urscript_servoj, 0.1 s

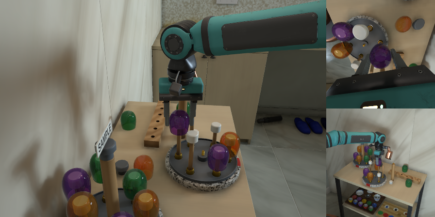R joints 27 1 101 0 77 59, 604 -275 930, 0 0 -100, 100 7 0, 56. Camera 620 371 1316, 4 -88 -47, -100 -4 0
servoj([0.4684, 0.0258, 1.7679, -0.0013, 1.3443, 1.0293])
rq_move(124)

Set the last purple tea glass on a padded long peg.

servoj([0.4689, 0.0290, 1.7953, -0.0017, 1.3126, 1.0293])
rq_move(131)
